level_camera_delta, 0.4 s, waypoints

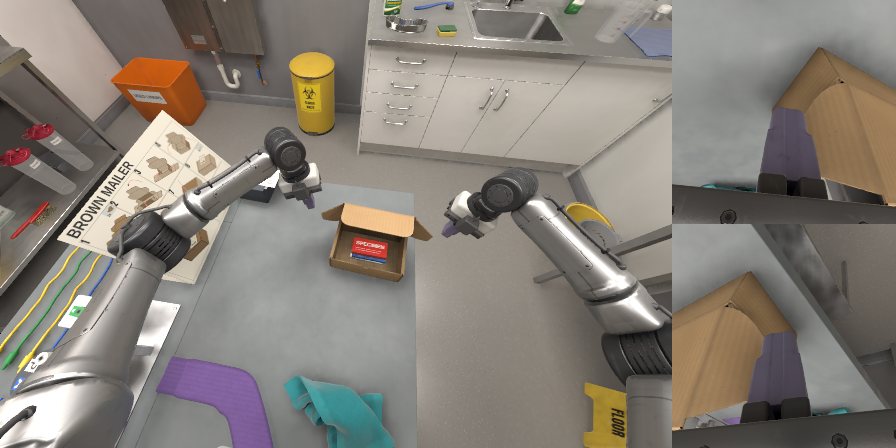R 290 528 280, -26 97 1, 80 22 -56, 0. L -71 528 368, 23 97 -11, 97 -21 13, 0. Base. Camera 693, 0 87 49, 100 0 0

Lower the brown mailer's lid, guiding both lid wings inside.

R459509500490500502501 L538510480500500500501 B500500500
